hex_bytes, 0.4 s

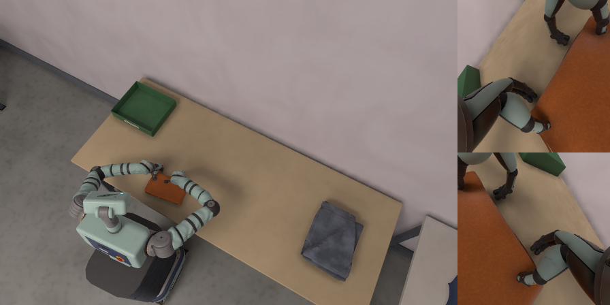R -266 1919 740, -2 98 -21, 11 21 97, 48, tips 13 9 105, 18 69 105, 4 70 105. L -417 1921 789, -12 98 -17, -53 -21 -82, 48, tips 13 -9 104, 18 -69 105, 3 -70 105. Base. Camera 2741, 2 90 44, 100 -2 0

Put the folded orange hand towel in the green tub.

8067FC829800800800664800800800800800800800800800801802830800800800671800800800800800800800800800800800800
